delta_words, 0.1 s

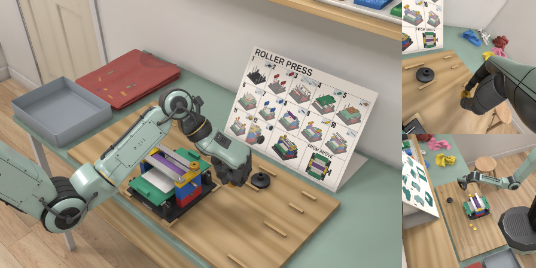R 47 830 845, 4 100 -1, 93 -5 -37, 9, tips 19 35 148, 22 72 150, 8 54 76, -14 52 67. Base. Camera 965, -3 62 78, 100 4 0

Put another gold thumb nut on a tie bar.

R left 49 up 16 away 6 ccw 8 tipleft 1 close 9t502513496i502488496m500499501r500500500 B500500500
